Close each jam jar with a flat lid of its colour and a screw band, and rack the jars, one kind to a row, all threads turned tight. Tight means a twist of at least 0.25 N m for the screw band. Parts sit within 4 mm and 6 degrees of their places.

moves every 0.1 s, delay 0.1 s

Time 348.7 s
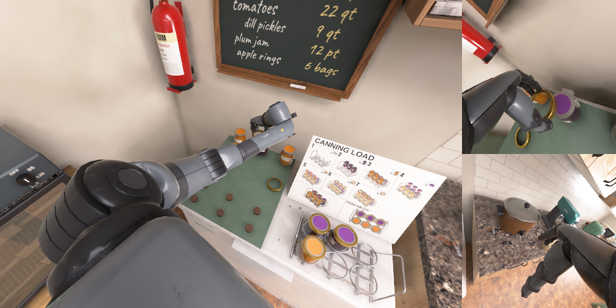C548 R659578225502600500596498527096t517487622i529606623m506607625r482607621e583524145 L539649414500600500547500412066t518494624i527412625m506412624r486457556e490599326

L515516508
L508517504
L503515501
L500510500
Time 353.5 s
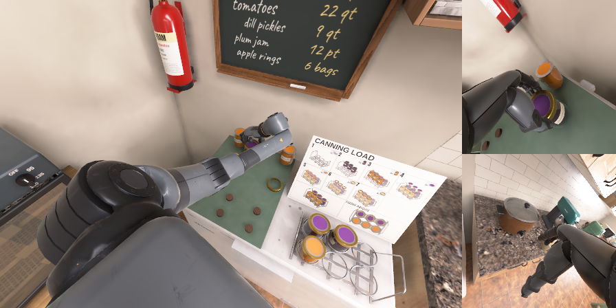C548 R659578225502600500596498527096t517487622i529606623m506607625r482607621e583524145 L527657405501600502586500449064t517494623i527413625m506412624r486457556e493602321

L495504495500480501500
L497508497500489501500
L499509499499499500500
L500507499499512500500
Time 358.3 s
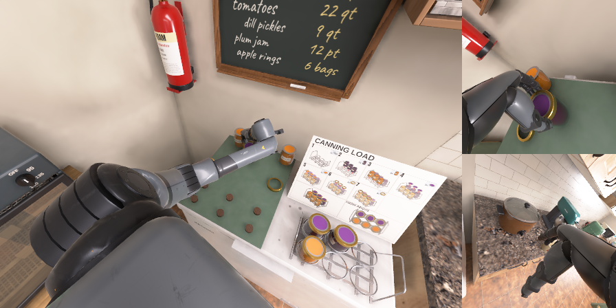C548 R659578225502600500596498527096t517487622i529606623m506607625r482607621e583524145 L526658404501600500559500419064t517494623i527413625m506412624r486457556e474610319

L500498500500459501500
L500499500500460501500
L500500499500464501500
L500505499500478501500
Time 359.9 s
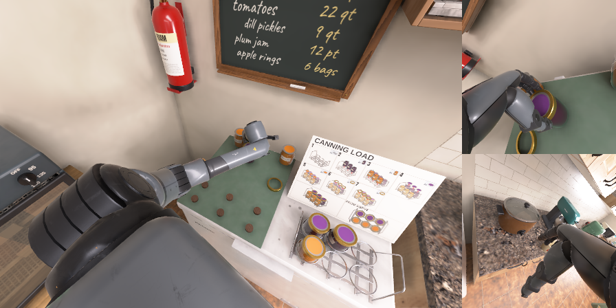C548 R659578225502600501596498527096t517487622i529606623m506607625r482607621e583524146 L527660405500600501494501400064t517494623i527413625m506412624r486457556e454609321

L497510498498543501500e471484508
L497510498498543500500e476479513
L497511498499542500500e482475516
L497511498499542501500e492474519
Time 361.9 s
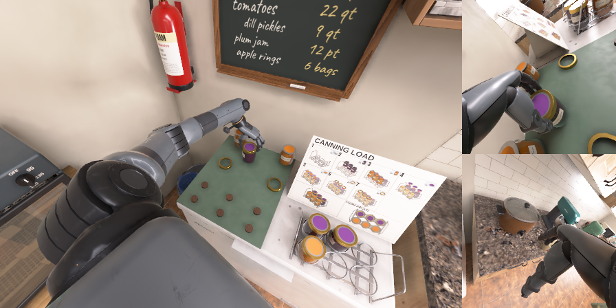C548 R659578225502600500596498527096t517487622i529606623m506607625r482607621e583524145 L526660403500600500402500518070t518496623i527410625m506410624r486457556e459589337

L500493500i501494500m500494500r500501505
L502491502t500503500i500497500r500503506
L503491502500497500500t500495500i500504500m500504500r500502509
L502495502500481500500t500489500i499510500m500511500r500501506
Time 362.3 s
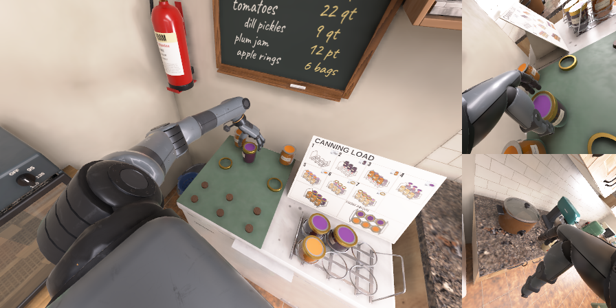C548 R659578225502600500596498527096t517487622i529606623m506607625r482607621e583524145 L526657404500600500402500517080t517501623i528405625m506404624r487460562e458588337

L501499501501465501500t499487500i499512500m500513500
L500500499501459500500t499493500i499506500m500508500
L501500497501458499500t500491500i500504500r500500499e472513484
L501500498501458499500t500498500i500503500m500503500r500500501
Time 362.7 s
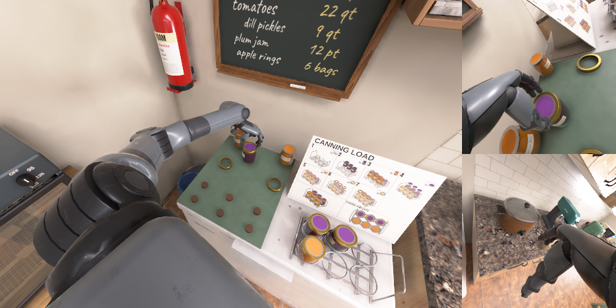C548 R659578225502600500596498527096t517487622i529606623m506607625r482607621e583524145 L526656404498600500405499468056t517489623i527417625m506417624r487460566e444592332

L503499499501457499500t501495500i500504500m500504500r500499500e494525481
L504499500501456499500t501483498i499510499m500510499r500499498
L502500500502456499500t500501500i500501500m500500501r500499500
L501500500502456500500t500504500i500499500m500499500r500501501
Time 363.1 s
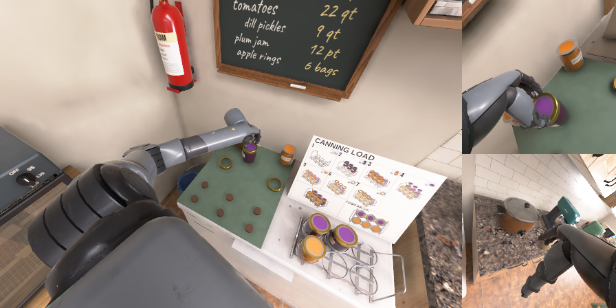C548 R659577225502600500596498527096t517487622i529606623m506607625r482607621e583524145 L527655404500600499444499417038t517478623i526424624m506423624r487459565e445602325

L501500500501456500500m500497501
L501500500501456501500
L501500500501458501500e537508498
L501504500501472501500
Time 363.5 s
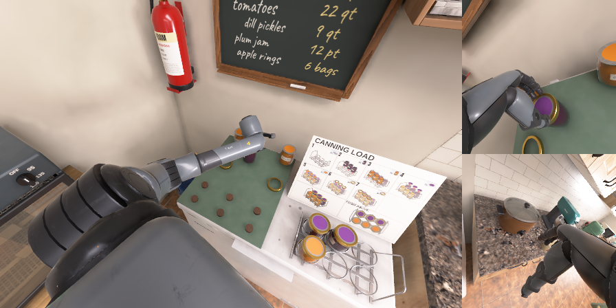C548 R659577225502600500596498527096t517487622i529606623m506607625r482607621e583524145 L527656404501600500506500400049t517486623i526421625m506420625r487460567e459609322

L501508500
L499511500
L499515499
L499519499
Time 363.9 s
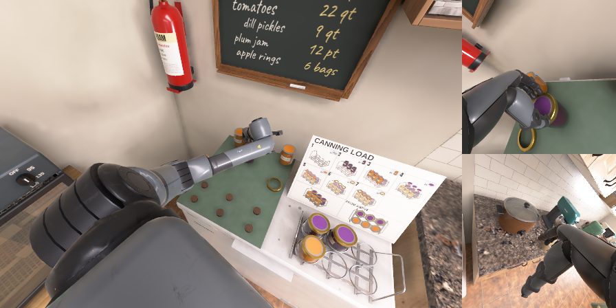C548 R659578225502600501596498527096t517487622i529606623m506607625r482607621e583524146 L527657405500600502523502403049t517486623i526421625m506422624r487460567e462609322

L499522499m500498501
L499523499498506501500t500500501
L499523499498513501500m500498502
L498523499497518500500
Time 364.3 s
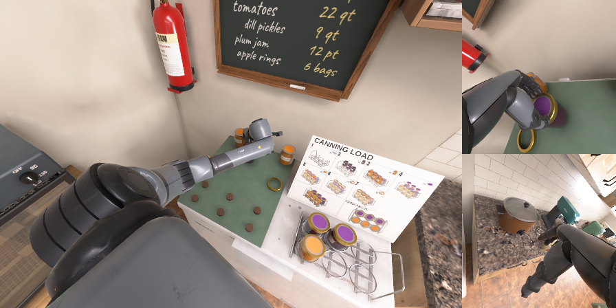C548 R659578225502600501596497527096t517487622i529606623m506607625r482607621e583524147 L528657406500600502517502402049t515486623i526421625m506421623r487460567e461609324

L497524499498520500500
L497524499498520501500m500497503
L497524499498521501500t503498501
L497524499498520500500m500496503
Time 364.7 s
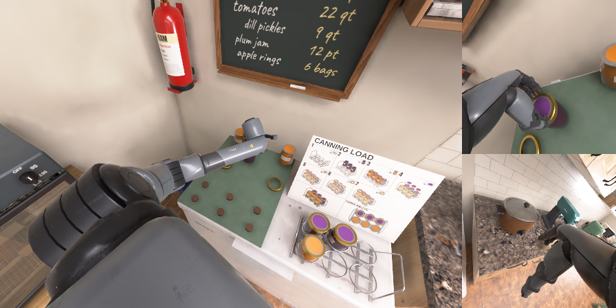C548 R659578225502600501596497527096t517487622i529606623m506607625r482607621e583524147 L528657406500600502488502401049t515487624i526421625m506423623r487460567e454607324

L497524499498517500500m500495503
L498524500498511500500m500494503e491498500
Lt499497500
L499524499498502501500t497496500m500493504
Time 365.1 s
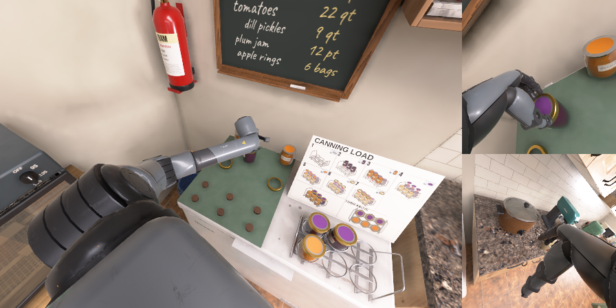C548 R659577225502600501596497527096t517487622i529606623m506607625r482607621e583524147 L528657406501600502469502405049t521488624i526421625m506423623r487460567e450605326

Lt496496500m500492504
L499523499t495495499m500491504
L498517499
L498510500t494495499m500490504
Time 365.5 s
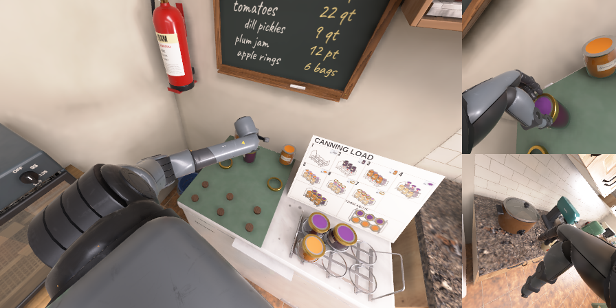C548 R659577225502600501596497527096t517487622i529606623m506607625r482607621e583524147 L528657406501600503469503405049t519487624i526421625m506422624r487460567e449605325

L499503501
L500497500t497499500i500498500m500490503
L500497500498498500500t499508500i501492500m500485501
L500498501499495500500t501516500i501487500m500481498
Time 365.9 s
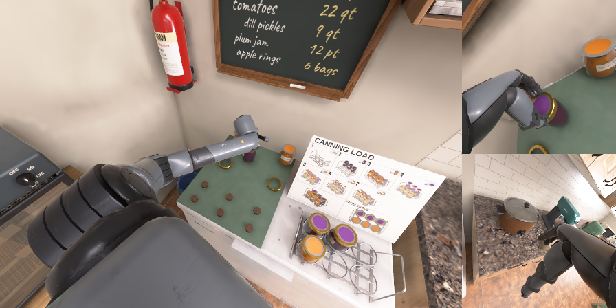C548 R659577225502600500596498527096t517487622i529606623m506607625r482607621e583524145 L527655404500600501469501405051t514484623i527420625m506413628r487460567e448604323

L500498500500494500500t502517500i501487500m500492497
L500499499500494500500t502511500m500500498
L500500500500494500500
L500501501500495500500t501502500
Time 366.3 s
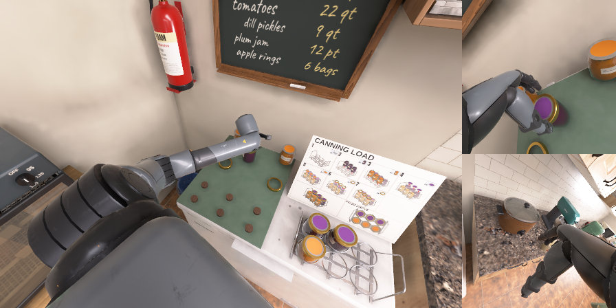C548 R659577225502600501596498527096t517487622i529606623m506607625r482607621e583524145 L527655404500600501478501403080t516501623i528406625m506403625r487460567e450605323

L500501500500497500500
hold
hold
hold
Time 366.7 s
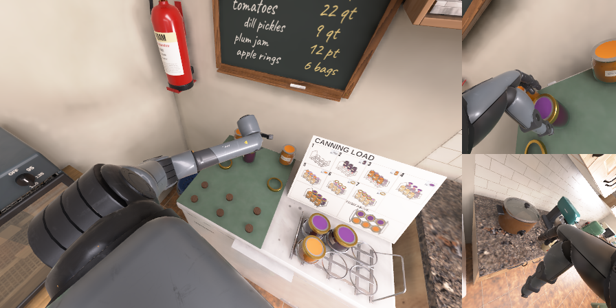C548 R659577225502600500596498527096t517487622i529606623m506607625r482607621e583524145 L527655404500600501481501402080t517502623i528405625m506404625r487460567e450606323

L500500500
L499501501500499500500
L498503501
L497506501
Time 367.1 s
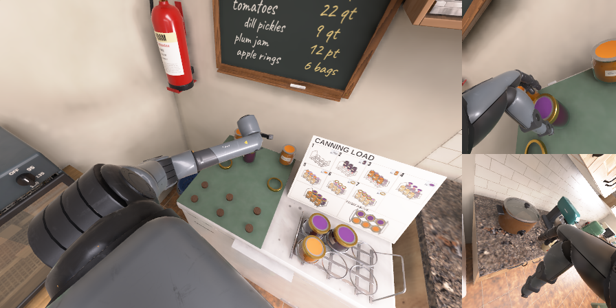C548 R659577225502600500596498527096t517487622i529606623m506607625r482607621e583524145 L527655404500600501482501402081t517502623i528405625m506404625r487460567e451606323

L498509500
L499510500
L500510500499500500500
L500507500t500494500i499505500m500504499
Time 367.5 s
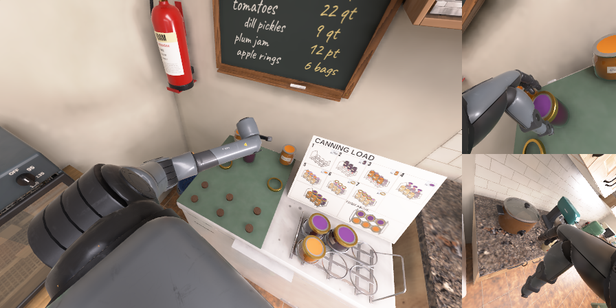C548 R659577225502600500596498527096t517487622i529606623m506607625r482607621e583524145 L526659404500600501482501402081t517502623i528405625m506404625r487460567e451607322

L500503500500499500500
Lt500494500i500505500m500505500
L500500499500501500500t500494500i500505500m500505500
Lt500494500i500505500m500505500
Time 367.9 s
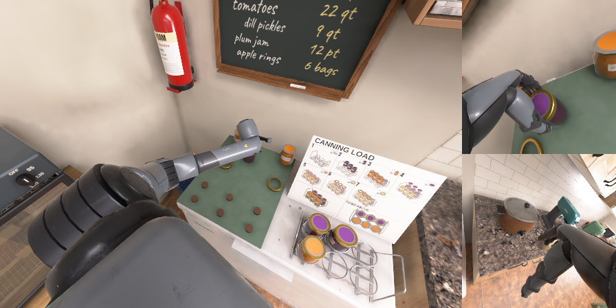C548 R659577225502600500596498527096t517487622i529606623m506607625r482607621e583524145 L526660404500600500483500401070t517496623i527411625m506409624r487460567e451607322

L500500500500500500500t500499500i500501500m500501500
Lt500488500i500506500m500505500r500499498
Lt501475498i499512500m500511499r500500497
Lt502464495i499517499m500516498r500500497
Lt503466495r500500497
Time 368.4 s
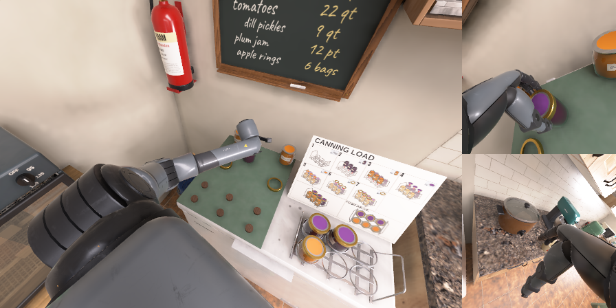C548 R659577225502600500596498527096t517487622i529606623m506607625r482607621e583524145 L526660404500600500483500402065t516493623i527412625m506411624r487460565e451607322

Lt503465494i499519499m500518497r500500497
Lr500500497
Lr500500497
L500496500
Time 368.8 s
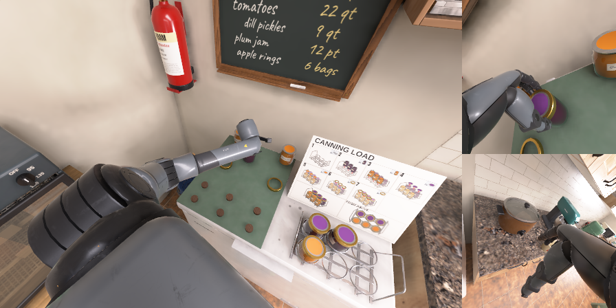C548 R659577225502600500596498527096t517487622i529606623m506607625r482607621e583524145 L526660404500600500483500402064t516493624i527412625m506411624r487460561e451607322

L500488500r500499497
L501474500
L503459497500501500500e494489509
L508448490500502500500t504465494r500499499
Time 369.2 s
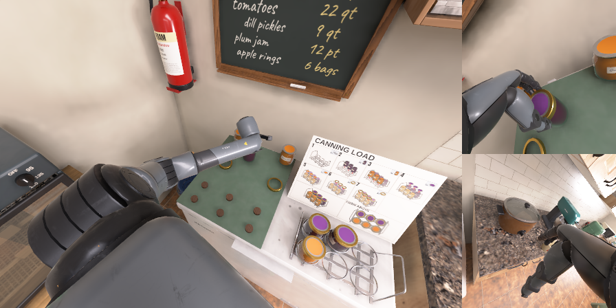C549 R659577225502600500596498527096t517487622i529606623m506607625r482607621e583524145 L526653404500600500482500402064t516493624i527412625m506411624r487459558e449605323

L515448482500504500500
L522454474500506500500
L528462467500508500500
L532472462499509500500
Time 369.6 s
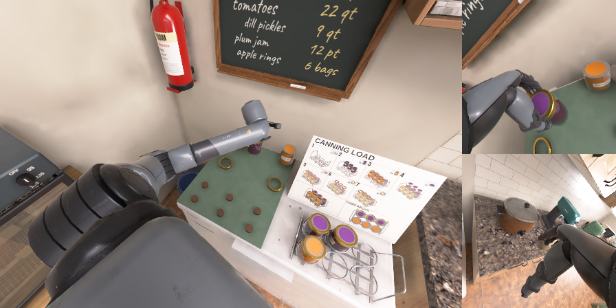C548 R659577225502600500596498527096t517487622i529606623m506607625r482607621e583524145 L534633395500600500475500403064t516493624i527412625m506411624r487458557e450602326

L535480458499510500500e513500503
L536485457500511500500
L535489457500510500500
L536491456500510500500
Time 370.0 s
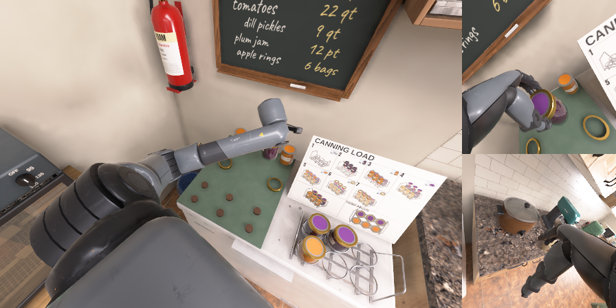C548 R659578225502600500596498527096t517487622i529606623m506607625r482607621e583524145 L548626377500600500461500408064t516493624i527412625m506411624r487458557e457604326

L536493455500511500500
L536493456500511500500
L536493456499510500500e525500500
L535492456499510500500
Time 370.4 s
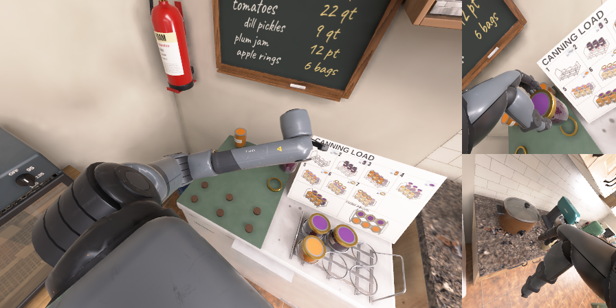C548 R659578225502600500596498527096t517487622i529606623m506607625r482607621e583524145 L564623358500600500447500415064t516493624i527412625m506411624r487458557e467605326

L535492456500511500500
L535492456500511499500
L535492456500510499500
L535493457500510500500
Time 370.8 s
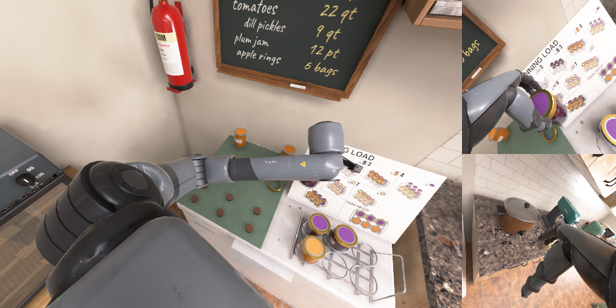C548 R659578225502600500596498527096t517487622i529606623m506607625r482607621e583524145 L580621339500600500434500425064t516493624i527412625m506411624r487458557e480605323

L535493457500510500500e532494493
L535493456499511499500e532493492
L535493456499511499500e533492490
L535495456500510500500e533490489
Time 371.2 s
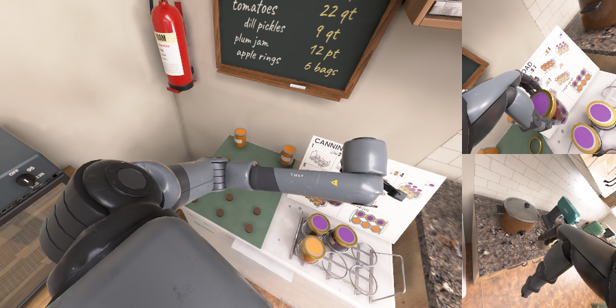C548 R659578225502600500596498527096t517487622i529606623m506607625r482607621e582524145 L596619320500600500423499436064t516493624i527412625m506411624r487458557e495602320

L535497456500510499500e532482495
L534504457500510499500e529475501
L533513459500510499500e527480495
L529524465500509499500e522493485
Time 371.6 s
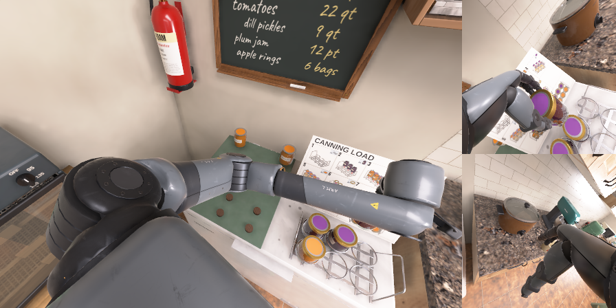C548 R659578225502600500596498527096t517487622i529606623m506607625r482607621e582524145 L611620302499600500414500448064t516493624i527412625m506411624r487458557e508593318

L522536471499507499500e514503481
L514544480499504499500e507509483
L506545490500502499500
L501540497
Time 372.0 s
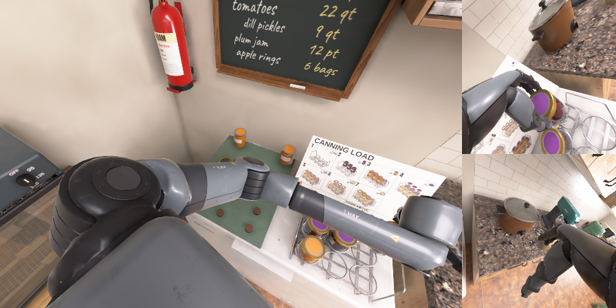C548 R659578225502600500596498527096t517487622i529606623m506607625r482607621e582524145 L621637290499600500410499456064t516493624i527412625m506411624r487458557e513596310

L499529501
L499518501
L499507500
hold
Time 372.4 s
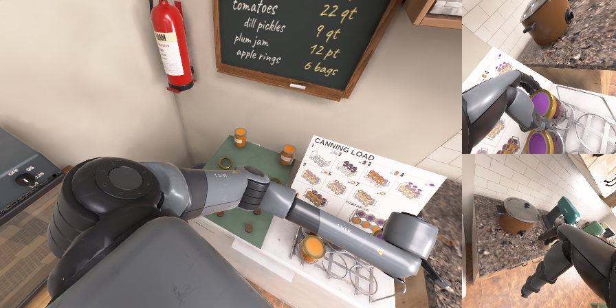C548 R659578225502600500596498527096t517487622i529606623m506607625r482607621e582524145 L621648290500600500410500457064t516493624i527412625m506411624r487458557e512599307

hold
hold
L499503499
L499509498500501500500
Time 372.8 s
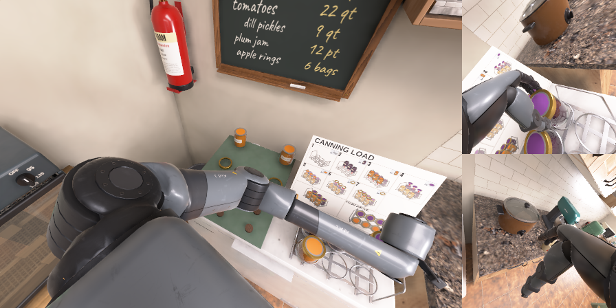C548 R659578225502600500596498527096t517487622i529606623m506607625r482607621e582524145 L621648290500600500410500457064t516493624i527412625m506411624r487458557e512599307

L500513498
L500514499
L499515499
L499515499
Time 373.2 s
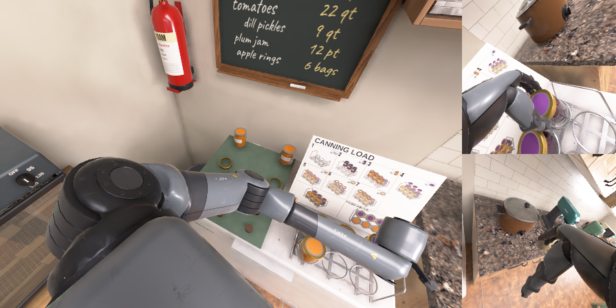C548 R659578225502600500596498527096t517487622i529606623m506607625r482607621e582524145 L621655289500600500410500457064t516493624i527412625m506411624r487458557e512601305

L499513499
L499510500
L499508500
L500506500
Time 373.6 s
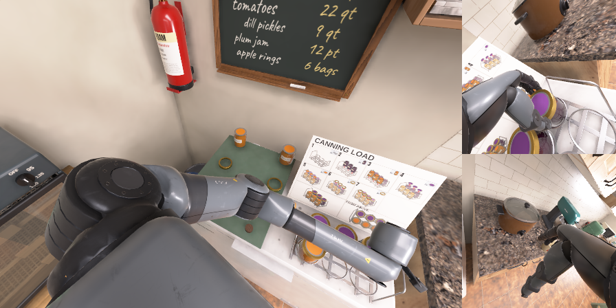C548 R659578225502600500596498527096t517487622i529606623m506607625r482607621e582524145 L621661289500600500410500457064t516493624i527412625m506411624r487458557e512602303

L499504500
hold
Lt505465494r500499499
hold
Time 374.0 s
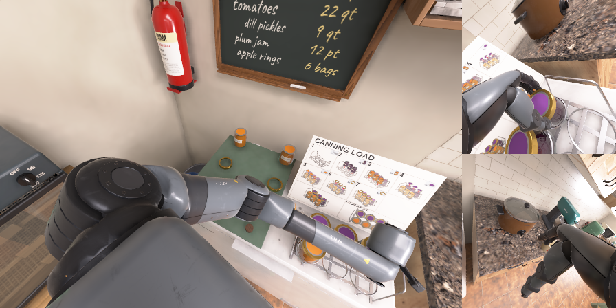C548 R659577225502600500596498527096t517487622i529606623m506607625r482607621e583524145 L621661289500600500410500457064t516493624i527412625m506411624r487458557e512602303

L499505500t504473497i499514500m500514499
L499503500t501491500i500505500m500505500r500501500
L499501500t500501500i500499500m500499500r500501501e500498503
Li500499500m500499500
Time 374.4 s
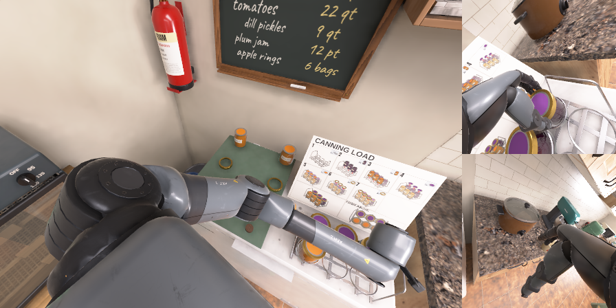C548 R659577225502600500596498527096t517487622i529606623m506607625r482607621e583524145 L621661289500600500410500457067t516494624i527411625m506410625r487458557e512602304

Lt500501500i500498500m500498500
Lt500502500i500498500m500498500
Lt500506500i500495500m500495500r500500501
Lt500506500i500495500m500495500r500501505
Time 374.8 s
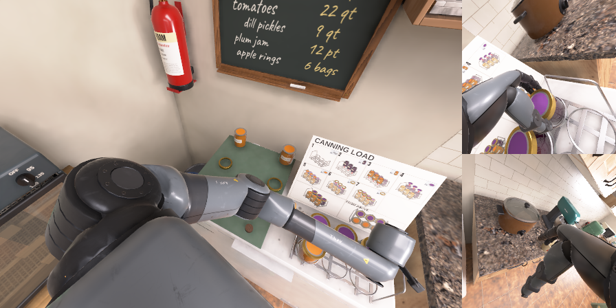C548 R659578225502600500596498527096t517487622i529606623m506607625r482607621e583524145 L621662289500600500410500457073t516497624i528408625m506407625r487458558e512601304

Lt500503500i500498500m500497500r500501505
Li500501500m500501500r500501506
Lt501499500m500503500r500501505
L500498500
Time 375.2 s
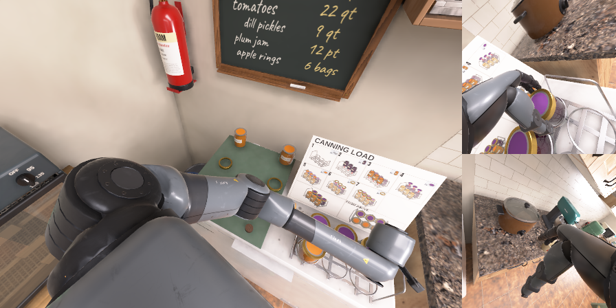C548 R659578225502600500596498527096t517487622i529606623m506607625r482607621e583524145 L621662289500600500410500457078t516501624i528407625m506406625r487460564e512601304

L500491500
L498483502r500500501
L489478512500497500500
L480477523500494500500t500503500i500497500m500497500
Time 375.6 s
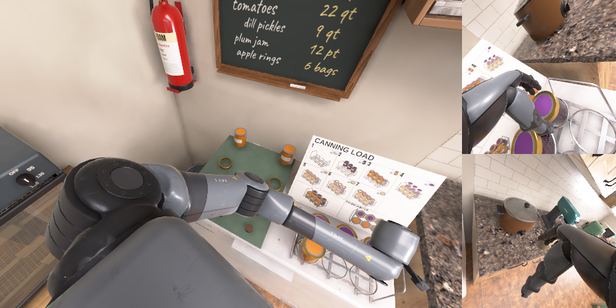C548 R659578225502600501596498527096t517487622i529606623m506607625r482607621e582524145 L619655291500600500410500456077t517500624i528407625m506407625r487460566e510601308

L471478534500492500500i500496500m500496500
L464479541500491500500t500503500e467501529
L461482544500490501500i500499500e464500528
L461484545500489501500e464500524
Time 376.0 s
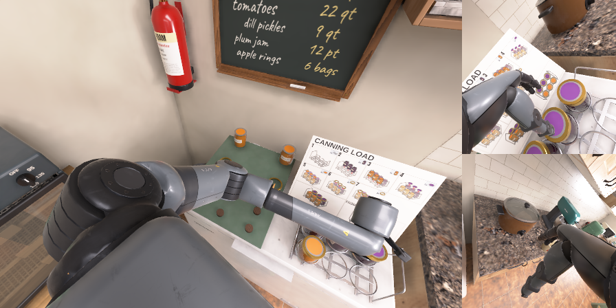C548 R659578225502600500596498527096t517487622i529606623m506607625r482607621e583524145 L605646308501600500417501444084t517503624i528403625m506403625r487460567e496602319

L461485545500489501500e464500521
L461485545500489501500e463498519
L461485545500490501500e463496516
L460485545500490501500e464494514
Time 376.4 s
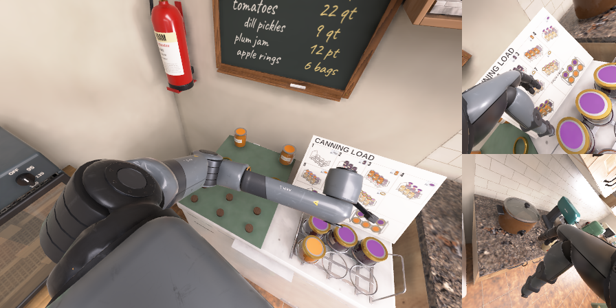C548 R659578225502600501596498527096t517487622i529606623m506607625r482607621e583524145 L588639327501600500427501432084t517504624i528403625m506403625r487460567e480601327

L460486545500489501500e464493513
L461487545500489500500e465492510
L461493546500489500500e465492507
L461502545500489501500e466493504
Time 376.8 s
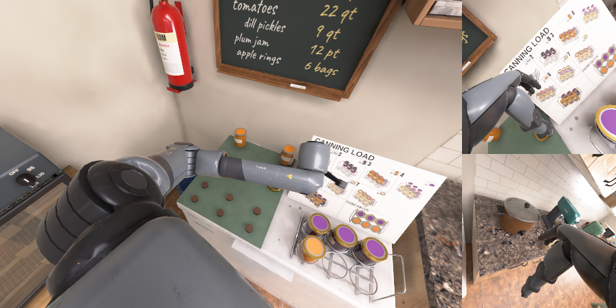C548 R659578225502600500596498527096t517487622i529606623m506607625r482607621e583524145 L570634347501600500439501421084t517504624i528403625m506403625r487460567e464598331

L464518541500490501500e470498500
L469532535500492500500e475502495
L477546526500494500500e484508491
L486554516500496500500e493512489
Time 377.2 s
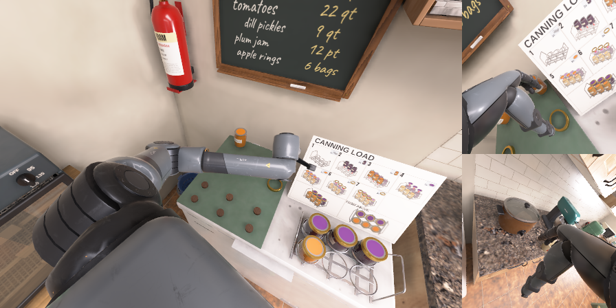C548 R659578225502600500596498527096t517487622i529606623m506607625r482607621e583524145 L557647362501600500449500414084t517504624i528403625m506403625r487460567e453599329

L493556506e501515488
L498551501e505514488
L500539499501500500500e506512491
L500525499
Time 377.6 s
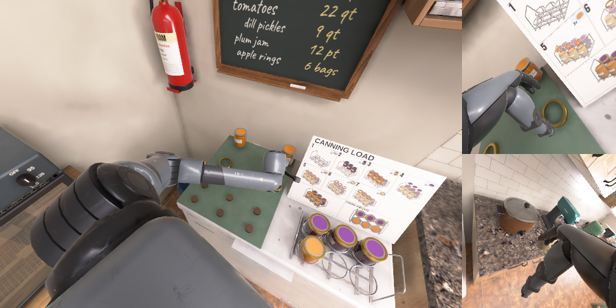C548 R659578225502600500596498527096t517487622i529606623m506607625r482607621e583524145 L555668364500600500451500413084t517504624i528403625m506403625r487460567e454605325

L500512499
L500504499
hold
hold
